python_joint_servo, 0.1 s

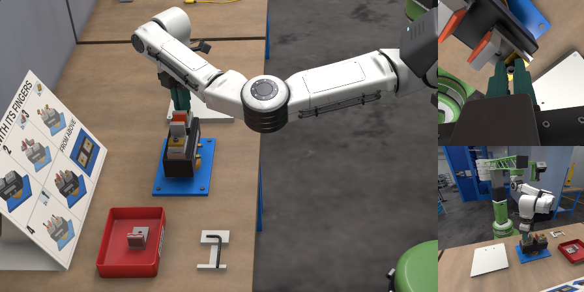R joints 2 83 75 68 -78 -101 -96, 794 -359 153, 0 0 -100, 47 -88 -1, 11. Torso joints 408. Base. Camera 1137 988 1117, -24 -74 -62, -93 36 -8
arm.servo_j([0.035, 1.445, 1.308, 1.186, -1.355, -1.768, -1.671])
arm.gripper.move(0.011)
torso.move(0.408)
base.move(0.000, 0.000, 0.000)

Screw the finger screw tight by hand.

arm.servo_j([0.030, 1.460, 1.334, 1.185, -1.379, -1.744, -1.151])
arm.gripper.move(0.000)
